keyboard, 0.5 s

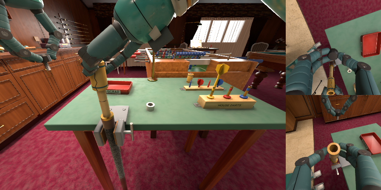R -86 43 184, -77 62 18, 23 0 97, 24, tips 0 -21 145, 12 21 146, -12 21 146. L -242 29 245, 1 100 1, 35 -1 94, 18, tips 0 18 144, 12 -17 145, -12 -16 145. Base. Head -8 30. Camera 230, 0 49 87, 100 0 0

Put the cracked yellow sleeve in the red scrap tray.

R> a12 r7 w79 e9 x15 L> x15
